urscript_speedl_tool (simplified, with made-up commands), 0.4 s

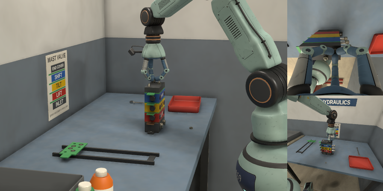R 41 320 1700, 3 100 -4, 72 1 70, 7, tips 0 -12 133, 10 6 133, -10 5 133. Base. Camera 505, 0 22 98, 100 0 0

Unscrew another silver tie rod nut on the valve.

speedl(in_tool([-0.001, -0.001, 0.000, 0.00, 0.01, -2.18]), a=5)
rq_move(255)
set_thumb([0.000, 0.005, -0.003])
set_index([-0.005, -0.004, -0.004])
set_middle([0.007, -0.005, -0.007])
set_base([0.000, 0.000, 0.000])
